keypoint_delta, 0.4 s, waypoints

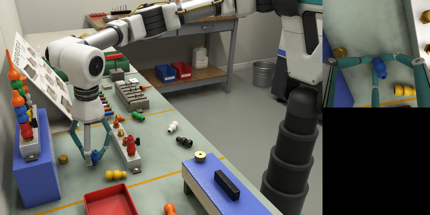R -203 493 621, -8 100 4, 92 9 -39, 23, tips 0 -17 198, 17 8 199, -17 7 199. Base. Camera 510, -1 47 88, 100 1 0

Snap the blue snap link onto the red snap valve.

R481506508524504489516496493t500500500i497500499m503501499 B500500500
